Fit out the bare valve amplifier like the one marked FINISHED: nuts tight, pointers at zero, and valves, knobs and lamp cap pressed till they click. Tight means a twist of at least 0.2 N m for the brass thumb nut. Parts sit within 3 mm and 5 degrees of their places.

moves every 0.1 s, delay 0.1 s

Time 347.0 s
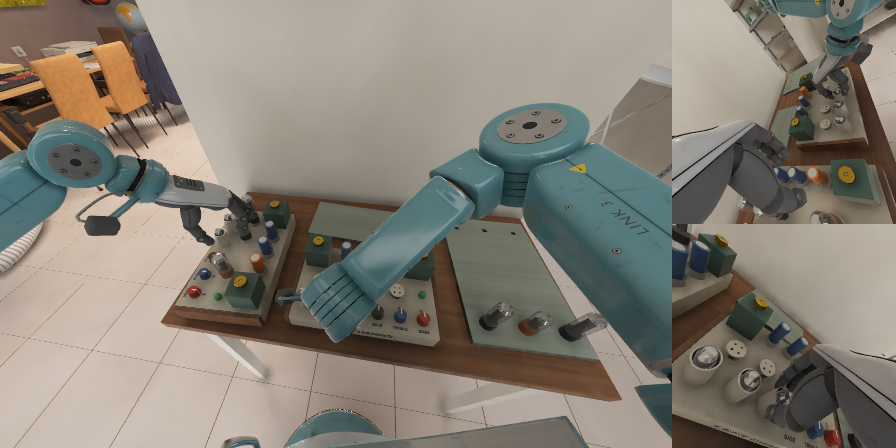C547 R508615306502600496539503592022t515527624i521564625m504566626e555536314 L445584325500600500415500447044t515483624i521423625m504423625e378558265 E494547

hold
Rt500506499i500496499m500497499
R500500499t499500500i500499500m500499500
Rt500499500i500501500m500501500
R500499499t500499500i500502500m500502500
R500494500t500498500i500502500m500503500e499493499
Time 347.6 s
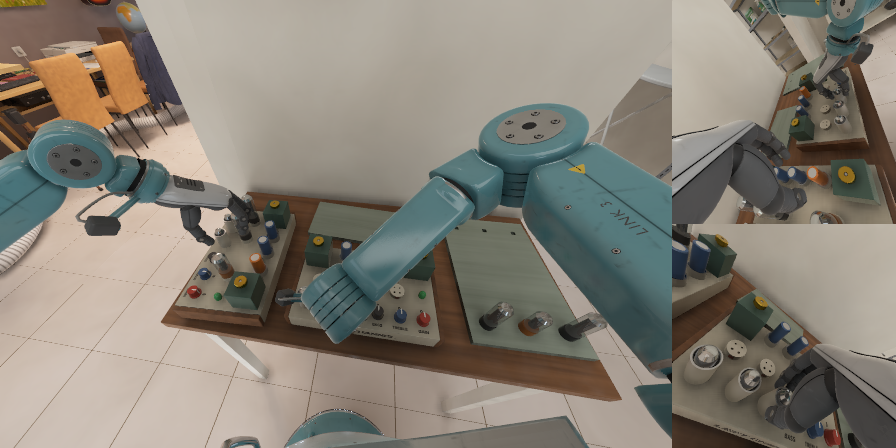C547 R508615306502600496539503592025t515525625i521565625m504567626e555536314 L445584325500600500415500447044t515483624i521423625m504423625e378558265 E494547

R500487500t500501500i500499500m500500499
R500476501t500495500i500505500m500505500
R501469502500499500500t500493500i500509500m500508500
R505470508500495500500
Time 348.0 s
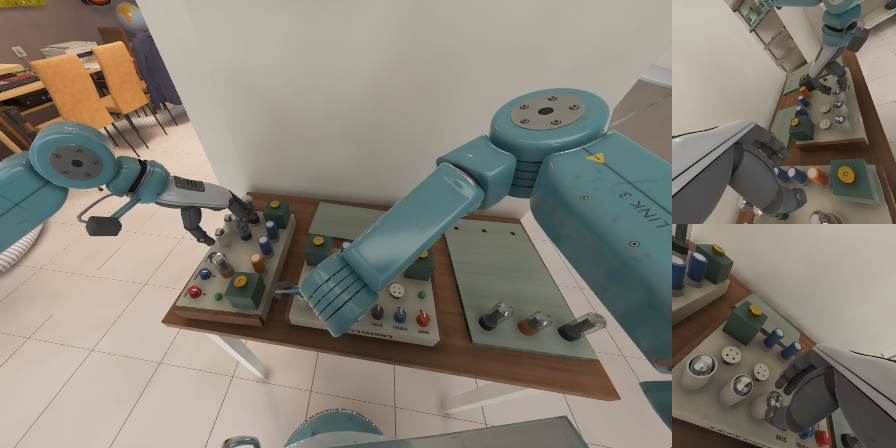C547 R508608306502600497539503592030t515523625i521568625m504570625e556533314 L445585326500600500415500447044t515483624i521423625m504423625e378558265 E494547

R510476514500491500500i500506500
R515486519500486501500
R520494522500483501500e544489492
R523499520500482500500e545490489
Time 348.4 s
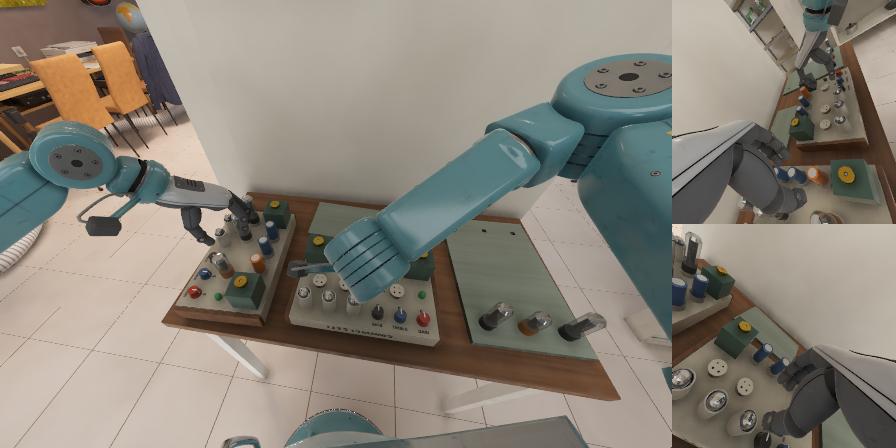C547 R512599312502600497525503597043t515518625i521576625m504576626e567525312 L445585326500600500415500447044t515483624i521423625m504423625e378558265 E494547

R523499518500481500500e546494486
R523499515500481501500
R524501512500481501500
R524499512500481501500
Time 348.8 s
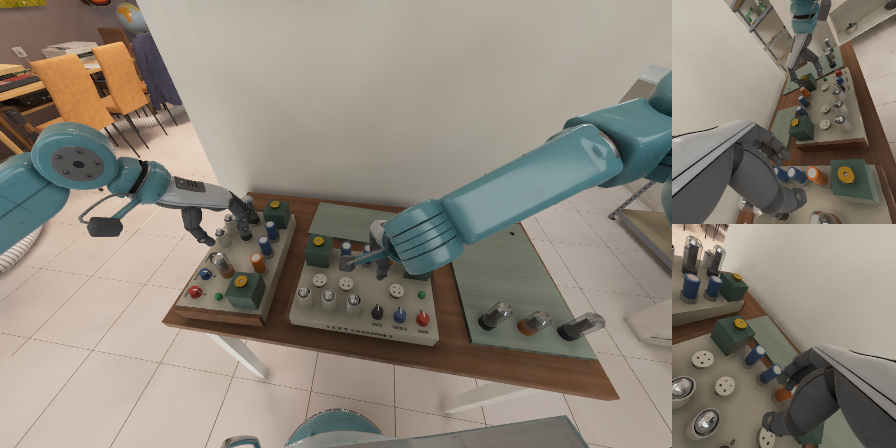C547 R522599320502600497497503600043t515518625i521576625m504576626e587523307 L445585326500600500415500447044t515483624i521423625m504423625e378559265 E494547

R524499511500481501500
R524499509500481501500
R524499508500481501500
R524499507500481500500e535513469
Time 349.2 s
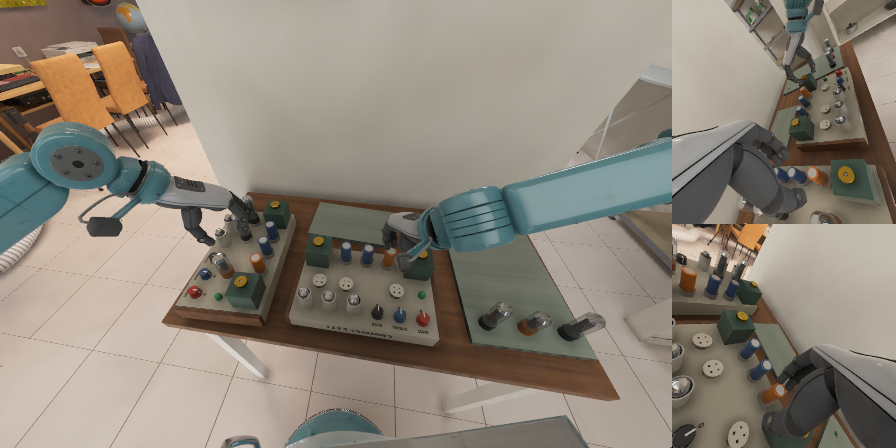C547 R532599324501600497470503595043t515518625i521576625m504576626e606524296 L445585326500600500415500447044t515483624i521423625m504423625e378559265 E494547

R524499506500481500500e534517468
R525500505500481501500e529517468
R525500504500481501500e525511470
R525500502500481500500e520511472
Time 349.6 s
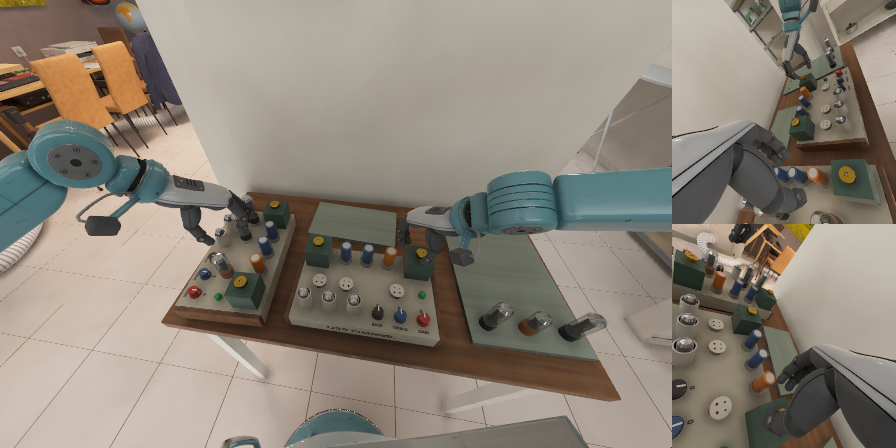C547 R542598326501600498445502583043t515518625i521576625m504576626e620530283 L445585326500600500415500447044t515483624i521423625m504423625e378558265 E494547

R525500502500481500500e516511475
R525500501500481500500
R525500499501481500500
R525500497501480500500
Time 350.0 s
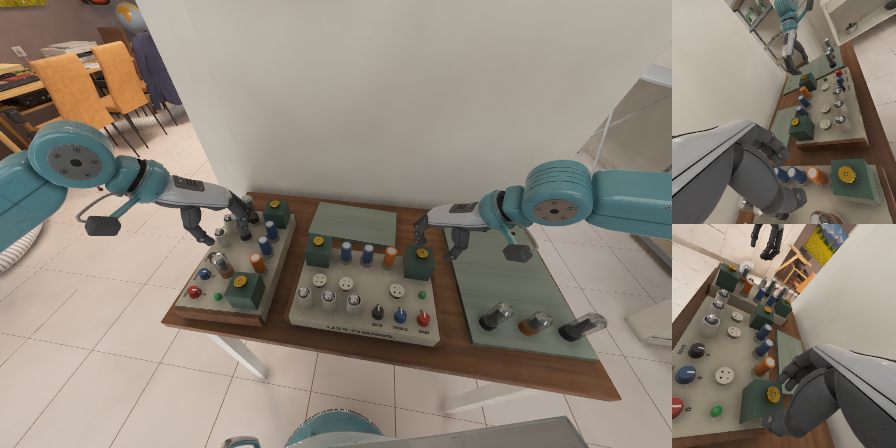C547 R553598327501600498424502565043t515518625i521576625m504576626e627534272 L445584326500600500415500447044t515483624i521423625m504423625e378558264 E494547

R525501497500480500500
R525502496500480500500
R525502494500481500500
R526503493500481500500
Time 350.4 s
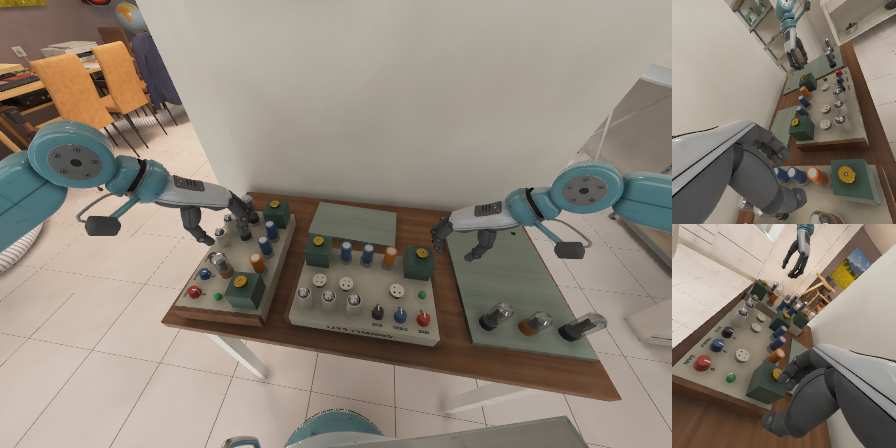C547 R565599325501600499408501539043t515518625i521576625m504576626e631537263 L445584326500600500415500447044t515483624i521423625m504423625e378558264 E494547

R526504492500480500500
R526504491500480500500
R526504490500481500500
R526504488500481500500
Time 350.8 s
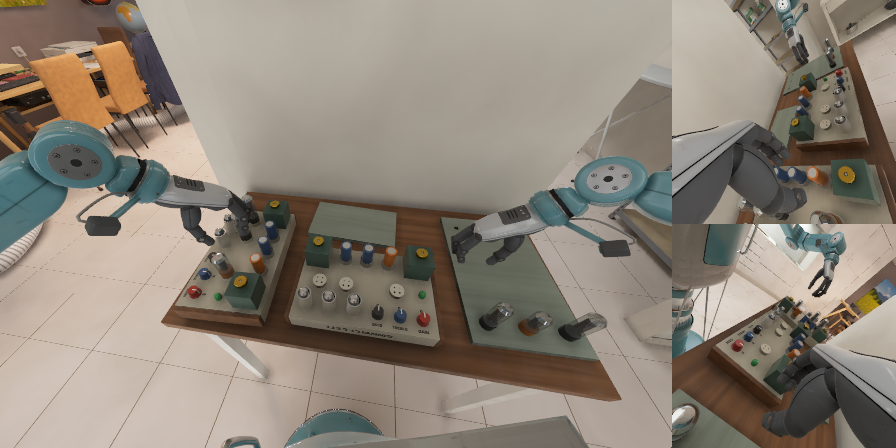C547 R574600322500600499401500515043t515518625i521576625m504576626e632539261 L445584326500600500415500447044t515483624i521423625m504423625e378558264 E494547

R526504487500481500500
R526503487500481500500
R526504486500481500500
R526504484500481499500
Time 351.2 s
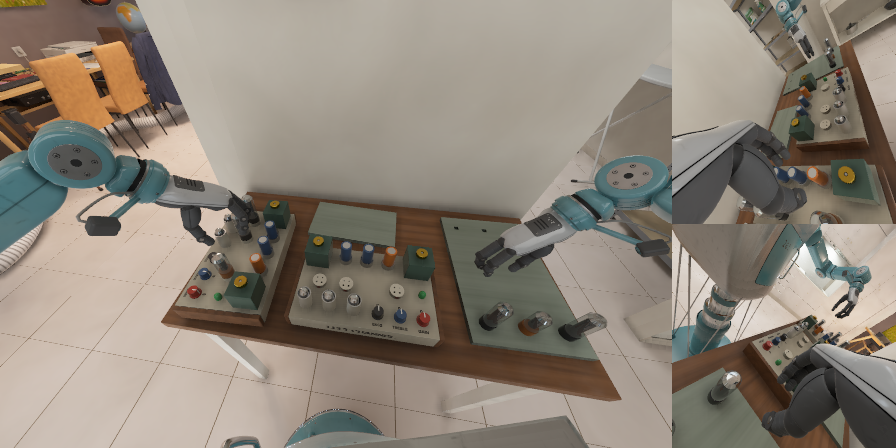C547 R585601316500600500401500487043t515518625i521576625m504576626e632540258 L445584326500600500415500447044t515483624i521423625m504423625e378558265 E494547

R526504482500481499500
R527506480500481500500
R527509479500481500500
R526513476500481499500
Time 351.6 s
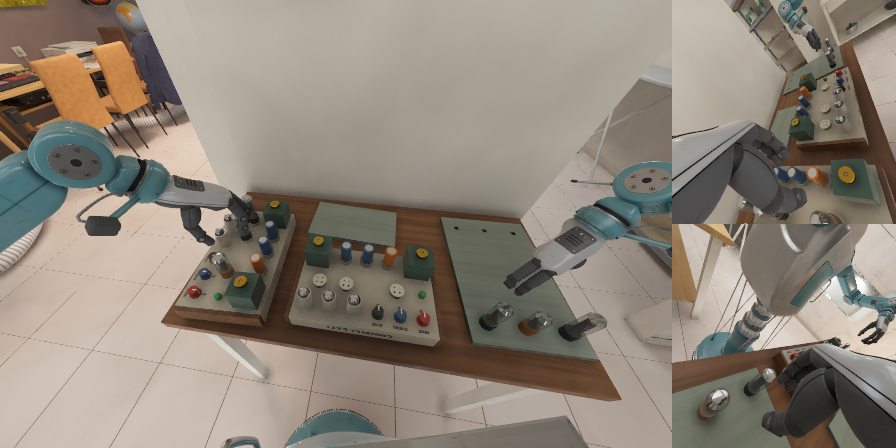C547 R596604308499600500408500460043t515518625i521576625m504576626e633541255 L445584326500600500415500447044t515483624i521423625m504423625e378558265 E494547

R524517475500483499500
R518515479500488500500
R512511485500492500500
R506506492
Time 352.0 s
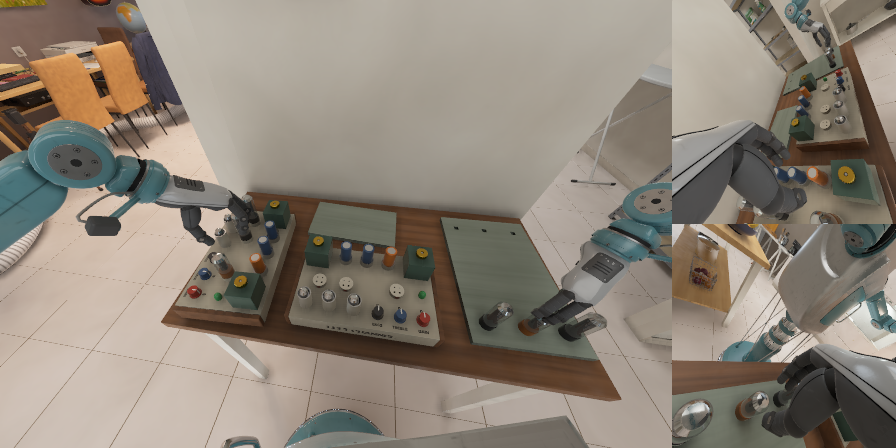C547 R605610299499600501419500442043t515518625i521576625m504576626e634542251 L445584326500600500415500447044t515483624i521423625m504423625e378558265 E494547

R501502497499499499500
R500500500
R500500501
hold
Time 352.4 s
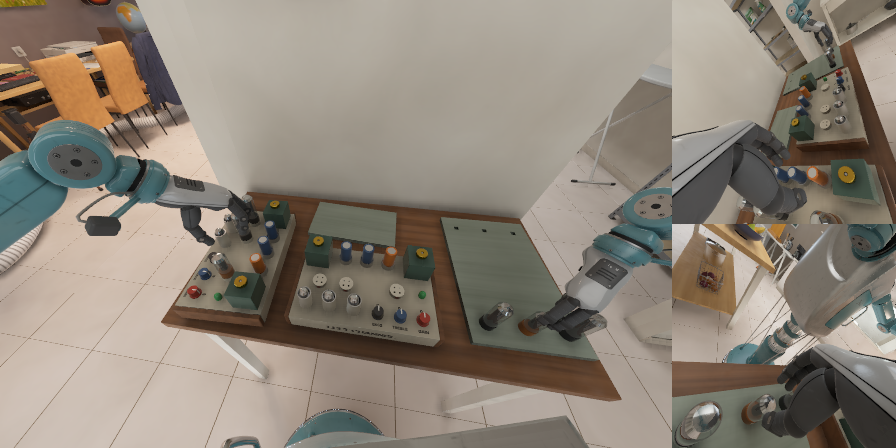C547 R606611298500600500420500440043t515518625i521576625m504576626e634543250 L445584326500600500415500447044t515483624i521423625m504423625e378558265 E494547

R499502500
R499505500
R500510501
R500515501
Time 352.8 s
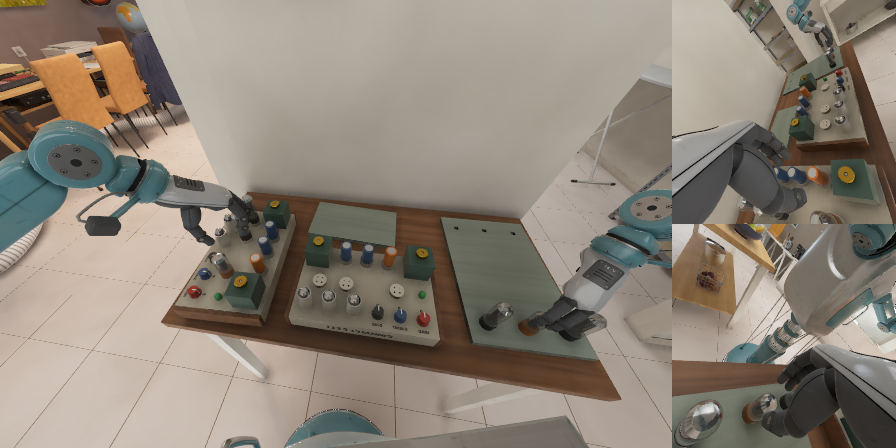C547 R606612298500600500420500440043t515518625i521576625m504576626e634543250 L445584326500600500415500447044t515483624i521423625m504423625e378558265 E494547

R499518501t500507500i500495500m500494500
R500519500
R500516500i500495500m500494500
R500510500t500505500i500495500m500494500
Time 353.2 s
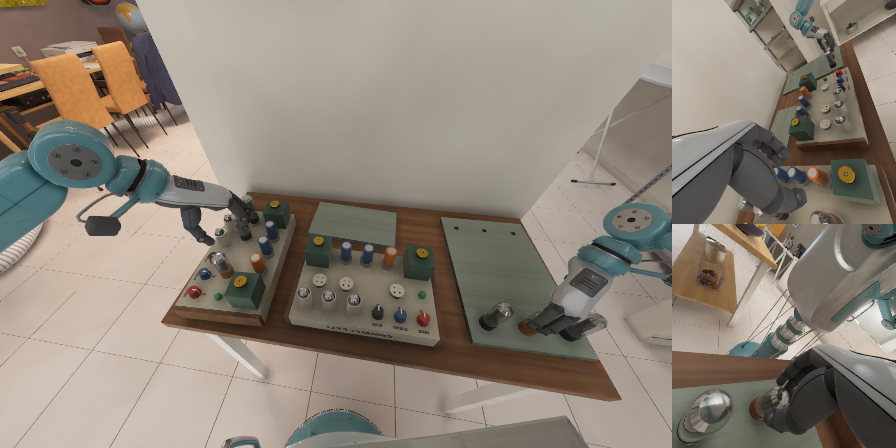C547 R606620298500600500420500440032t515524625i521571625m504571626e633543254 L445584326500600500415500447044t515483624i521423625m504423625e378558265 E494547

R500505500t500505500i500495500m500494500
Ri500495500m500494500
Rt500500499i500499500m500494500
Rt501505499i500497499m500498499
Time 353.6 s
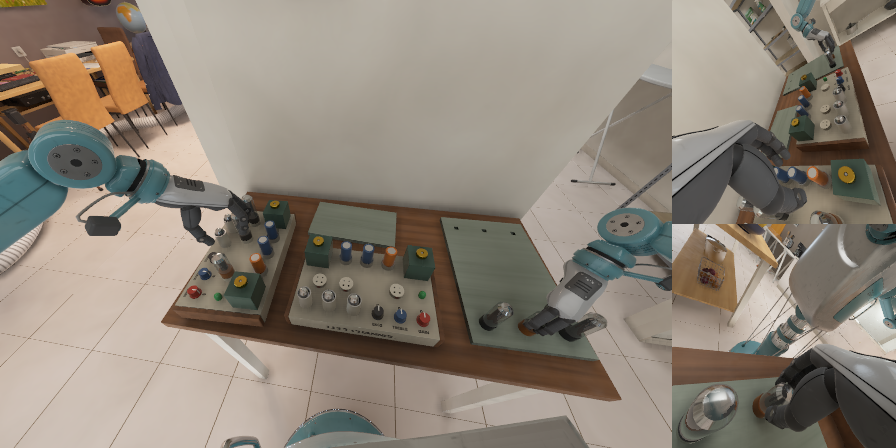C547 R606622298500600500420500440026t515525625i521567626m504565626e633543254 L445584326500600500415500447044t515483624i521423625m504423625e378558265 E494547

Rt501513497i499493498m500497498
Rt501517496i499491498
Rm501496498
Rm501495498
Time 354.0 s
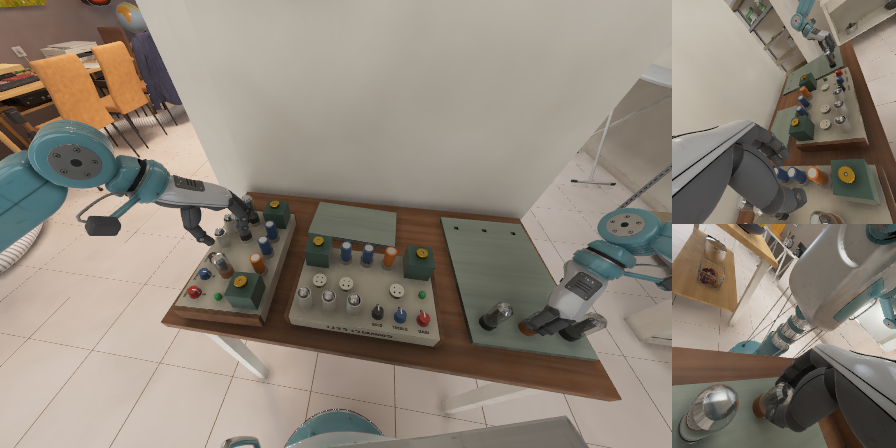C547 R606622298500600500420500440023t515527624i521567626m504565625e633543254 L445584326500600500415500447044t515483624i521423625m504423625e378558265 E494547

R500497500i500490497
R500491500t502515496
R499482502500501500500t502516496m500494498
R496474507500503500500
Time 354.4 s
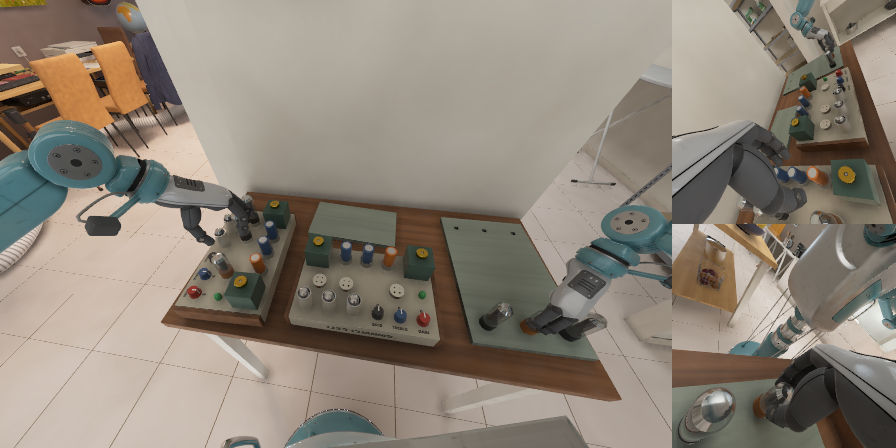C547 R606619298500600500420500440023t515527624i522566625m504565625e633543254 L445584326500600500415500447044t515483624i521423625m504423625e378558265 E494547

R492471513500507500500t502517495i499490497
R488474520500513500500
R485479524500517500500i499489497
R483484524500518500500t502518495
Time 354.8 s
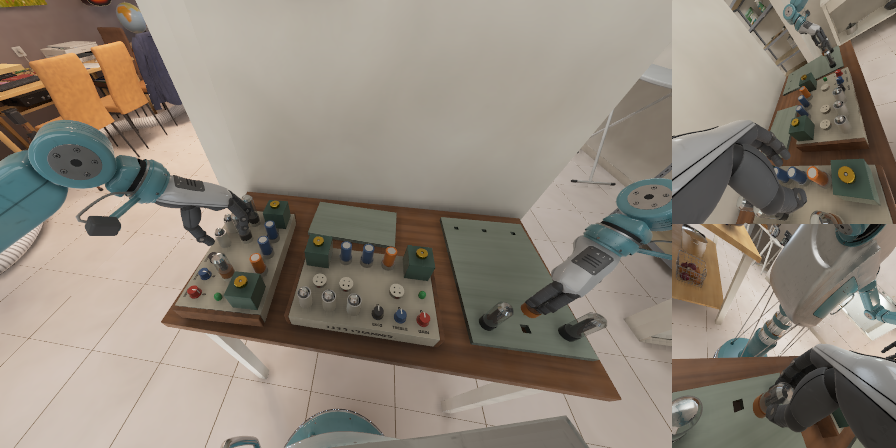C547 R602608305500600500412500452023t515528624i522567625m504565625e633542253 L445584326500600500415500447044t515483624i521423625m504423625e378558265 E494547

R483488522500519500500
R483490520500520501500i499488497m500494498
R483492518500520501500
R483493517501519500500t502520494i499487496m501493497
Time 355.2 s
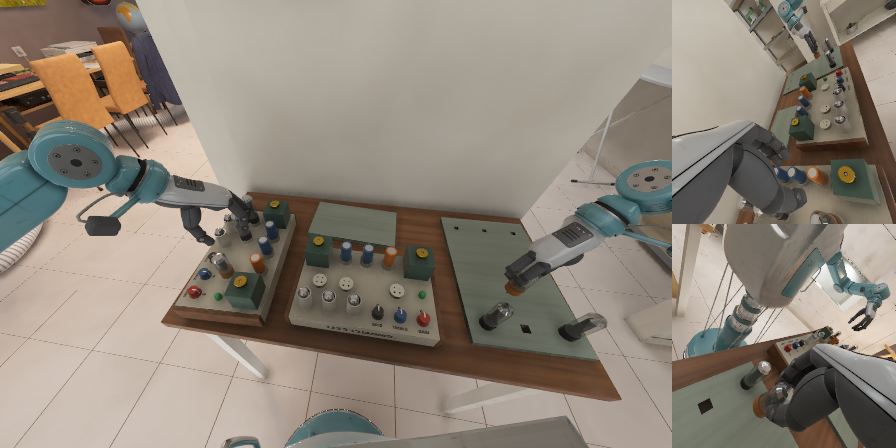C547 R594603315500600499402500482023t515528624i521567625m504565625e633541256 L445584326500600500415500447044t515483624i521423625m504423625e378558265 E494547

R483492516501519500500
R483492515500520500500
R484493514500520501500
R484493514501519501500
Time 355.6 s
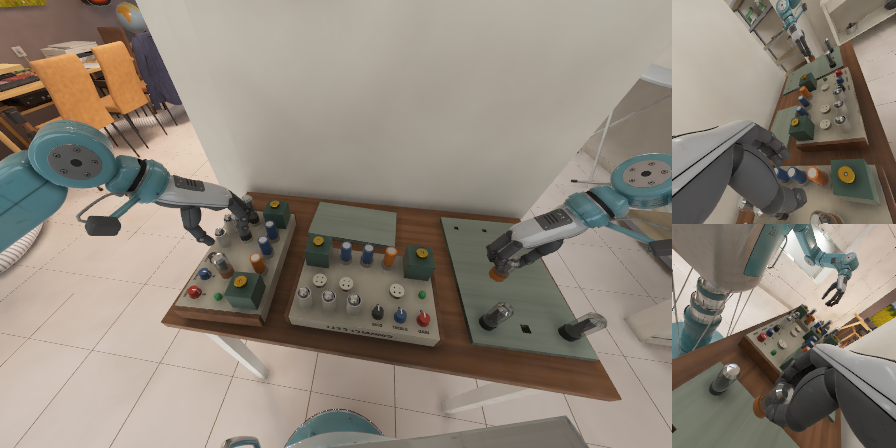C547 R588600320501600499400501507023t515528624i521566625m504565625e633541256 L445584326500600500415500447044t515483624i521423625m504423625e378558265 E494547

R484492513501519500500
R483492511500520500500
R483492510500520500500
R484493510501520500500
